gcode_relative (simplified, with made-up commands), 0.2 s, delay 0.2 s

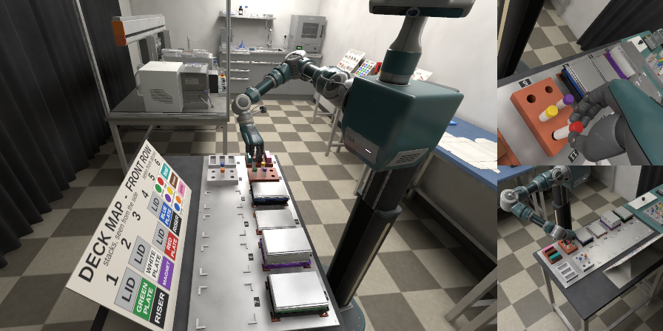R 299 -318 100, 1 1 -100, -25 97 1, 10, tips 15 35 124, 24 60 125, 7 61 125, -10 43 56, -22 42 51. Base. Camera 595 481 613, -27 -79 -55, -96 29 5

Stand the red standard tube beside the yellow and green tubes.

G91 G1 X0.0 Y0.3 Z-11.8 A0.0 B0.0 C0.0 S0.0
